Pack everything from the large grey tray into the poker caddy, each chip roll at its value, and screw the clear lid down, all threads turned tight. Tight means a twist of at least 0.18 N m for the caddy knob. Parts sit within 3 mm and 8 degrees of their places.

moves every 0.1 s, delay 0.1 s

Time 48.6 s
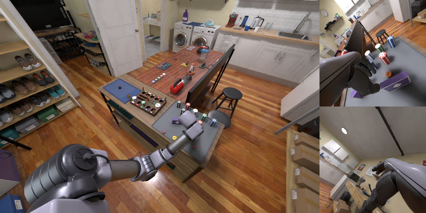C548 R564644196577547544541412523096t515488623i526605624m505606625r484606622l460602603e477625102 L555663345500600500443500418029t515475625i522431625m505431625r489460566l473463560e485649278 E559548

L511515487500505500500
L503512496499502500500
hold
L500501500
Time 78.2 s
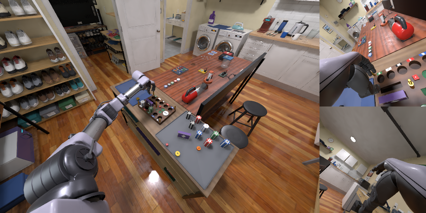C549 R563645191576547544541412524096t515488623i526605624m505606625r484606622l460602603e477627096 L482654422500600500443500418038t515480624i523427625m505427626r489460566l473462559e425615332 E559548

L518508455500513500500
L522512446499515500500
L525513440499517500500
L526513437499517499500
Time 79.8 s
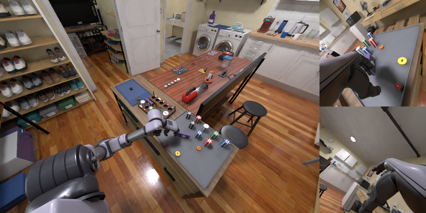C549 R563645191576547544541412524096t515488623i526605624m505606625r484606622l460602603e476627096 L520673325500600501400500498041t515481624i523426625m505426626r489460566l473462559e429654291 E559548

L523513445499515500500
L520514452500514500500
L513517468500509501500
L507519483500505501500
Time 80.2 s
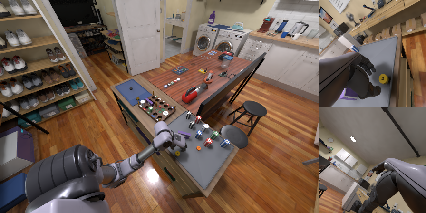C549 R563645191576547544541412524096t515488623i526605624m505606625r484606622l460602603e476627096 L528679305500600500401500516041t515481624i523425625m505426626r489460566l473462559e446661266 E559548

L502513495
hold
hold
hold
hold
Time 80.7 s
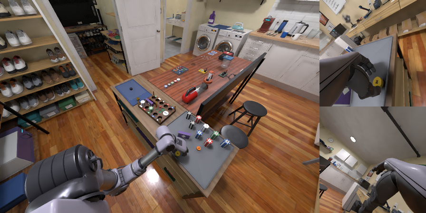C549 R563645191576547544541412524096t515488623i526605624m505606625r484606622l460602603e477627096 L529682304500600500402500517041t515481624i523426625m505426626r489460566l473462559e447662264 E559548

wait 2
L499505502500499500500
L499510503500498500500
L499513503
L500512501
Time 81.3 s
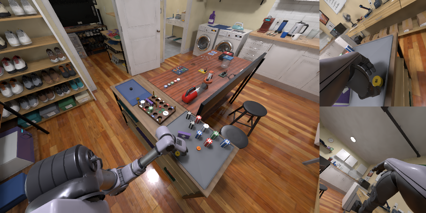C549 R563645191576547544541412524096t515488623i526605624m505606625r484606622l460602603e477627096 L528685305500600500401500516041t515481624i523426625m505426626r489460566l473462559e445662264 E559548

L500508500
L500503500
hold
hold
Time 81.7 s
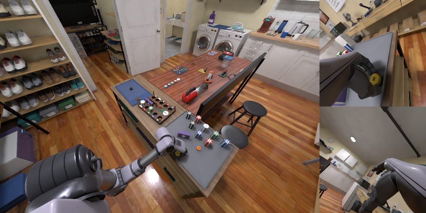C549 R563645191576547544541412524096t515488623i526605624m505606625r484606622l460602603e477627096 L528687305500600500401500516040t515481624i523426625m505426626r489460566l473462559e445662263 E559548

Lt500496500i500504500m500504500
Lt500494500i500505500m500506500
Li500505500m500506500
Lt500496500i500505500m500506500
Lt500496500i500505500m500506500
